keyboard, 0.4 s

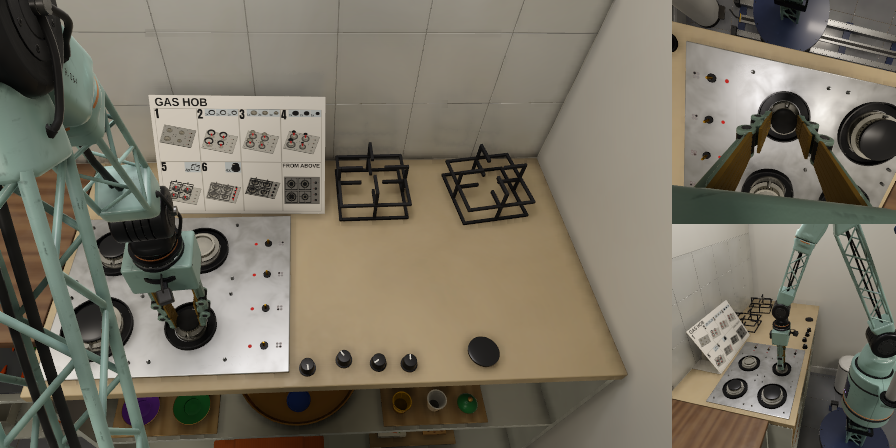R -287 951 489, 0 100 0, -99 0 -12, 49. Camera 1005, 2 79 61, 100 -3 0

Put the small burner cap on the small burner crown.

> r1 z13
